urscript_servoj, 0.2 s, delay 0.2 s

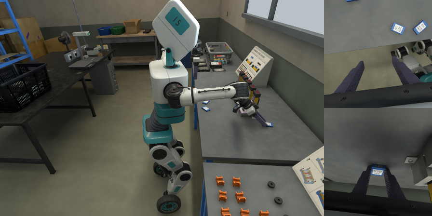R joints 98 14 -127 82 -127 64 -68, 660 -158 840, 65 -29 -70, 41 91 0, 37. L joints 124 79 -100 126 -71 105 35, 321 340 1017, 0 0 -100, -23 -97 0, 81. Torso joints 327. Base. Camera -91 -1031 1595, 7 85 -53, 99 -12 -6
servoj([1.7061, 0.2367, -2.2147, 1.4297, -2.2246, 1.1241, -1.1781]) # right
rq_move(181) # right
servoj([2.1612, 1.3834, -1.7459, 2.1928, -1.2398, 1.8359, 0.6082]) # left
rq_move(94) # left
set_torso([0.327])
set_base([0.000, 0.000, 0.0000])

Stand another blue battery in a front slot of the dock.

servoj([1.7238, 0.2409, -2.2076, 1.4390, -2.2077, 1.1353, -1.1896]) # right
rq_move(255) # right
servoj([2.1446, 1.3601, -1.7562, 2.1718, -1.2327, 1.8254, 0.6351]) # left
rq_move(142) # left
set_base([0.000, 0.000, -0.0003])
